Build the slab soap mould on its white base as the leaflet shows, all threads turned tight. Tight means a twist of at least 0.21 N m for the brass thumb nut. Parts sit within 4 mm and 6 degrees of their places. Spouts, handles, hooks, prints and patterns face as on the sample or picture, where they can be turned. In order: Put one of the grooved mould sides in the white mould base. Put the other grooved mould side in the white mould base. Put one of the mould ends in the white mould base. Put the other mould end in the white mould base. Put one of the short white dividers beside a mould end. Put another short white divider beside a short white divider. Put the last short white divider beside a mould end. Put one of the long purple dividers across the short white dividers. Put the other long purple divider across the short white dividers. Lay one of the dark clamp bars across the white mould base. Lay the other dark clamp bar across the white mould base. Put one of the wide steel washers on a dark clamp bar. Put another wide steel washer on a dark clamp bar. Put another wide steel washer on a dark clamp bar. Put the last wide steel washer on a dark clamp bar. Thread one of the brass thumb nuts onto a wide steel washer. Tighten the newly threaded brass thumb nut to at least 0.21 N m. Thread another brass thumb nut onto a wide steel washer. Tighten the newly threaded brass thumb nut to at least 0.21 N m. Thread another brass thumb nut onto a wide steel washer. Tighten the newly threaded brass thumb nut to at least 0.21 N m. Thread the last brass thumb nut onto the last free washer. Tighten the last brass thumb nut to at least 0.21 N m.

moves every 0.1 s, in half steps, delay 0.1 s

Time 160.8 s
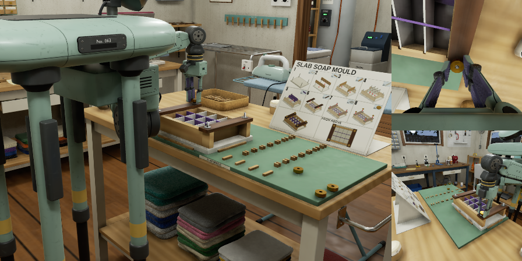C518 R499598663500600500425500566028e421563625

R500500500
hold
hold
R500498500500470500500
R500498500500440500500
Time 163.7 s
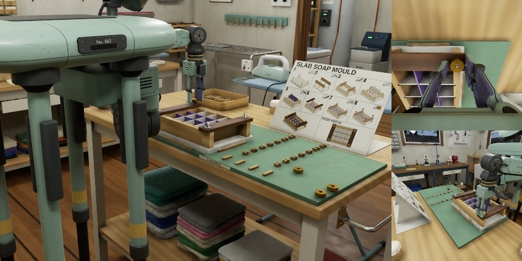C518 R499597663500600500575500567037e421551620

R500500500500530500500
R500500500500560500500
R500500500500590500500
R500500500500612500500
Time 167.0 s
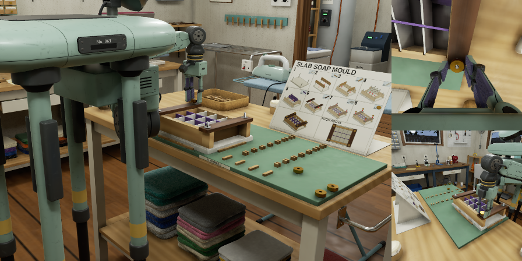C518 R499598663500600500419500559037e421561624

R500500500500378500500
R500498500500378500500e501462484
R499500502500376500500
R499500502500374500500
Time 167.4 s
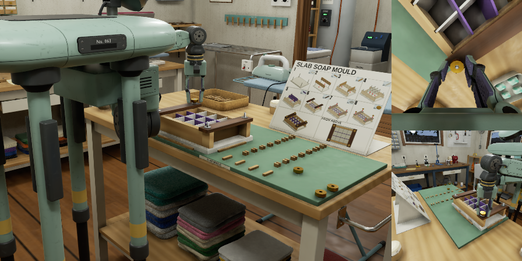C518 R500598663500600500401500483037e421555622

R500500500500376500500e500490496
R500500500501378498500
R500500500501376498500e496508502
R498498499500376500500
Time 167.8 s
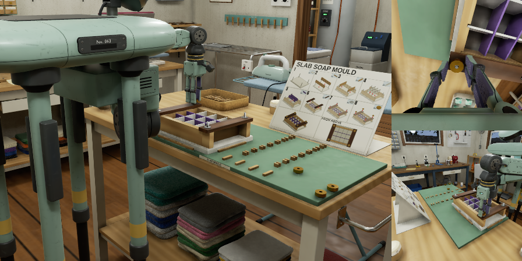C518 R500598663500600500450500414037e421550620

R500500500498376499500e500510504
R500500500500378500500
R500502500500376500500e498508503
R500500500500376500500e498500499
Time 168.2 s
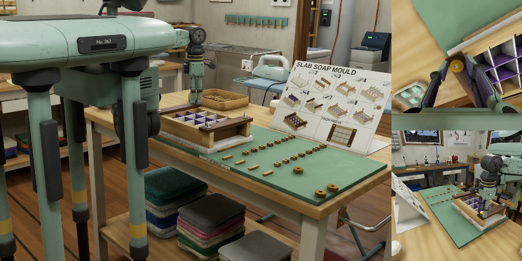C518 R499598663500600500533500406037e421551620

R500500500501378498500e498510503
R500500500500376500500e498500499
R501500498500376500500e500498500
R500500500500376500500e500498500
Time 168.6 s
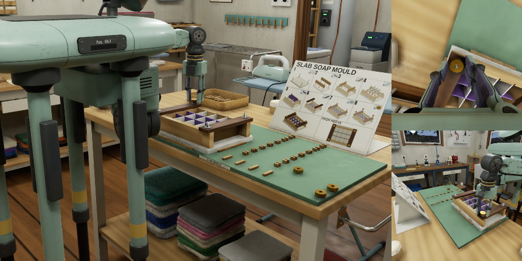C518 R499598663500600500593500464037e421551620

R500500500500378500500e500502500
R498500499500378500500e499504502
R500500500500394500500
R500500500500414500463e501496498
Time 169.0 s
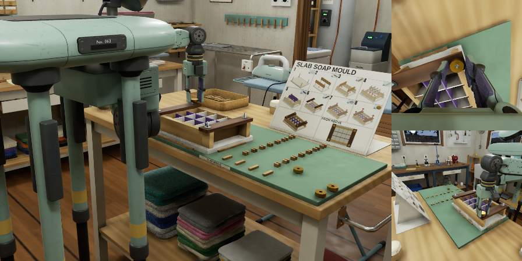C518 R499598663500600500588500547037e421551620

R500500500500450500500
R500500500500490500500
R500498500500528500500
R500500500500560500500
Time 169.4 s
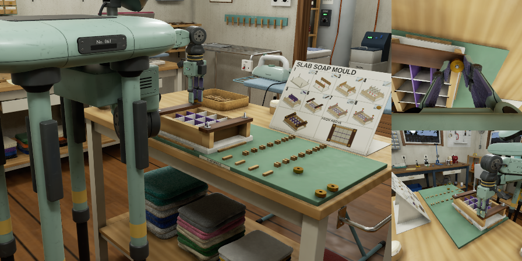C518 R499598663500600500564500577028e421551620

R500500500500590500500
R500500500500610500500e501536517
R500500500500622500500
R500500500500624500500
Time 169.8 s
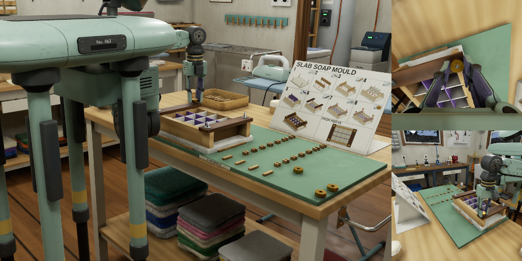C518 R499598663500600500595500531027e421556622

R500500500500624500500e504520509
R500500500500622500500e503502502
R500500500499624502500
R500500500499622502500e503494499
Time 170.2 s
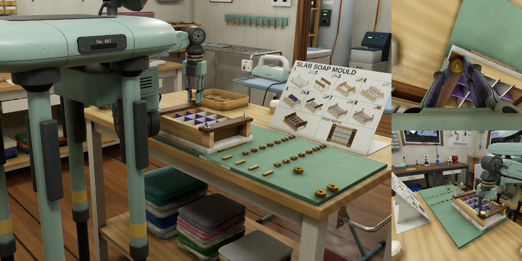C518 R499598663500600500585500447027e421560624

R501500498500626500500
R501500498500626500500e501506503
R501500498502624501500e501494498
R501500498502622501500
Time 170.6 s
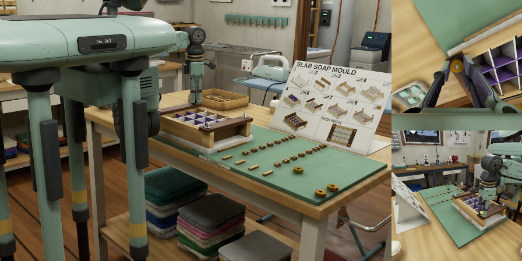C518 R499598664500600500525500403027e421561625

R501500498502624501500e500500500
R501500498500624500500e499494497
R501500498500622500500
R499500497500624500500e499494497
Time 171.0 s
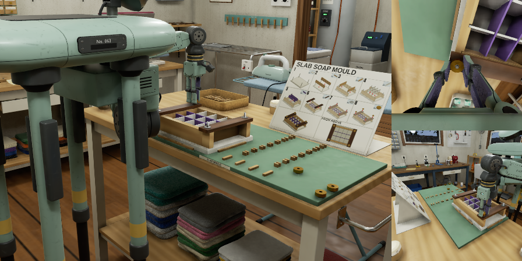C518 R499598664500600500434500425027e421560624

R499500497500626500500
R499500497500622500500e501508503
R499500497500622500500e500498500
R499500497500618500500e499492497
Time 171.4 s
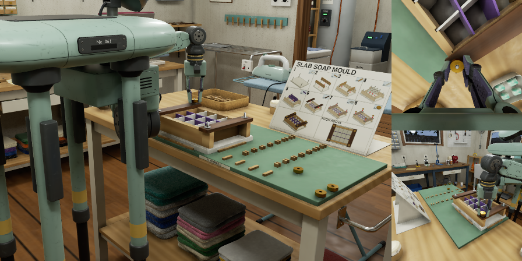C518 R500598663500600500400500502027e421561624

R498500499500606500500
R498500499500582500510
R498500499500548500500
R500498500500520500500
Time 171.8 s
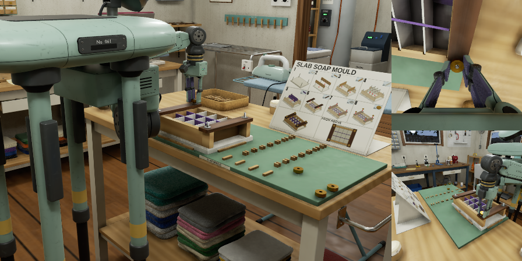C518 R499598663500600500426500567028e421562625

hold
hold
hold
R500500500500472500500
